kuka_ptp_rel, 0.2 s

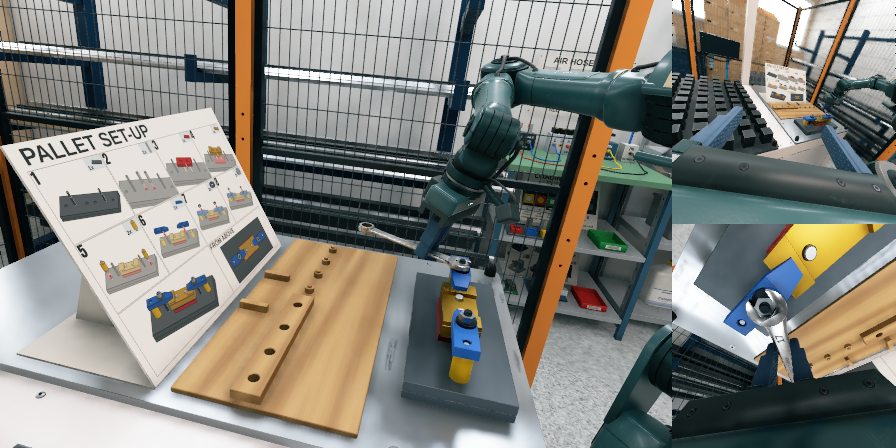R joints 67 93 -82 137 -117 87 -63, 302 -406 95, 12 -29 -95, 94 35 1, 18. L joints 18 35 22 103 -66 89 -47, 439 278 286, 31 -95 -7, -95 -31 3, 110. Torso joints 475. Base. Camera 751 78 376, -46 -81 -37, -88 46 8

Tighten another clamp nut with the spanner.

R: PTP_REL {A1 -0.10, A2 -0.29, A3 0.35, A4 -0.20, A5 1.13, A6 1.71, A7 5.13}
R: GRIP(10.2)
L: PTP_REL {A1 0.01, A2 0.01, A3 0.01, A4 -0.09, A5 0.02, A6 0.04, A7 -0.06}
